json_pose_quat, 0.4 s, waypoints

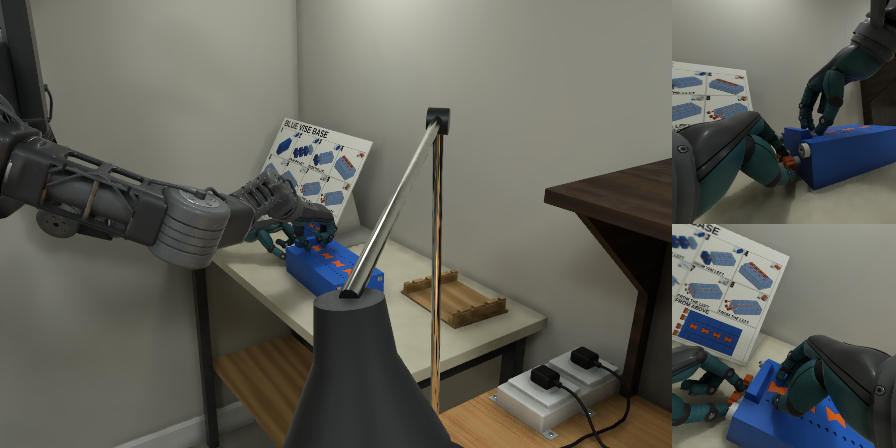R 630 62 76, 14 28 -95, 96 19 20, 19, tips 16 30 124, 24 64 125, 6 64 125, -10 40 66. L 598 127 27, 53 -57 -63, -80 -11 -58, 7, tips 14 -32 125, 16 -66 128, 7 -42 72, -10 -40 66. Base. Camera 271 -1178 595, 29 89 -34, 95 -31 0
{"right": {"position": [0.630, 0.062, 0.076], "rotation": [0.031, -0.615, -0.772, -0.157], "gripper": 0.019, "thumb": [0.016, 0.030, 0.124], "index": [0.024, 0.064, 0.125], "middle": [0.006, 0.064, 0.125], "ring": [-0.010, 0.040, 0.066]}, "left": {"position": [0.598, 0.127, 0.027], "rotation": [0.005, -0.605, 0.668, -0.433], "gripper": 0.007, "thumb": [0.014, -0.032, 0.125], "index": [0.016, -0.066, 0.128], "middle": [0.007, -0.042, 0.072], "ring": [-0.010, -0.040, 0.066]}, "base": [0.000, 0.000, 0.000]}

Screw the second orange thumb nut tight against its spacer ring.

{"right": {"position": [0.629, 0.062, 0.063], "rotation": [0.028, -0.614, -0.773, -0.157], "gripper": 0.020, "thumb": [0.014, 0.029, 0.125], "middle": [0.006, 0.065, 0.125], "ring": [-0.010, 0.040, 0.065]}, "left": {"position": [0.597, 0.127, 0.027], "rotation": [0.003, -0.605, 0.669, -0.431], "gripper": 0.015, "thumb": [0.015, -0.026, 0.124], "index": [0.014, -0.068, 0.125], "middle": [0.006, -0.043, 0.075]}}
